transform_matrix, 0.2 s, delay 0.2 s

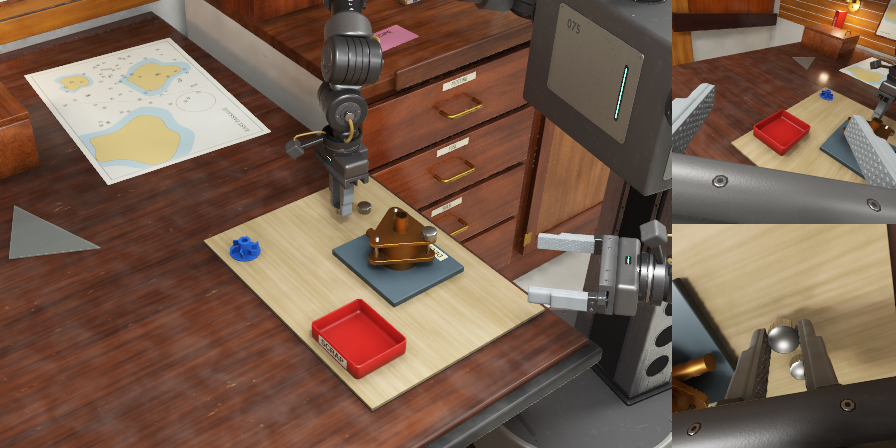R 535 -135 48, 0 1 -100, 4 -100 -1, 25. L 482 351 255, 74 -66 -11, -67 -74 -5, 110. Base. Camera 1146 1081 1065, -35 -71 -62, -90 44 1
right matrix: 0.999 0.041 -0.002 0.535 0.041 -0.999 0.007 -0.135 -0.002 -0.007 -1.000 0.048; gripper: 0.025
left matrix: 0.046 -0.667 0.744 0.482 -0.109 -0.743 -0.660 0.351 0.993 -0.051 -0.107 0.255; gripper: 0.110
base: 0.000 0.000 0.000

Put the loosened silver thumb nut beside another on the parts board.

right matrix: 0.984 -0.178 0.000 0.535 -0.178 -0.984 0.006 -0.135 -0.001 -0.006 -1.000 0.025; gripper: 0.016
left matrix: 0.045 -0.667 0.744 0.482 -0.109 -0.743 -0.660 0.352 0.993 -0.051 -0.106 0.255
